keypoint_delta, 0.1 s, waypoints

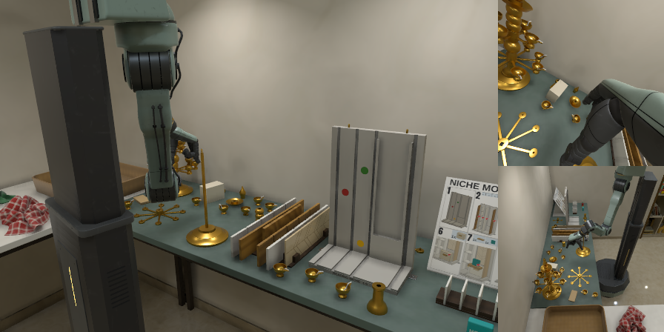R -273 443 1536, 0 100 0, 75 0 67, 81, tips 20 -13 147, 20 121 150, 8 53 96, -14 48 82. Base. Camera 1484, -1 29 96, 100 3 0

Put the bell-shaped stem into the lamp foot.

R514500496505500504494500494t500507501i500494500m500500494r500500498
